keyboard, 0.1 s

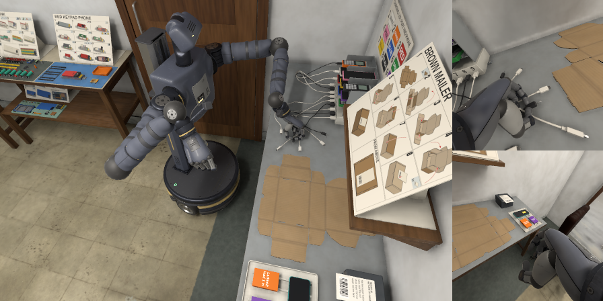R -93 765 573, 32 94 10, 30 0 -95, 13, tips 17 28 106, 17 67 108, 6 43 74, -10 40 66, -22 39 60. L 265 1020 884, -5 93 -36, -99 0 14, 0, tips 17 -34 107, 19 -54 110, 7 -45 63, -10 -43 56, -22 -41 51. Base. Camera 1804, -5 77 63, 100 6 0

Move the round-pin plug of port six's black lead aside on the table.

L> a2 f1 s4 e1 x1
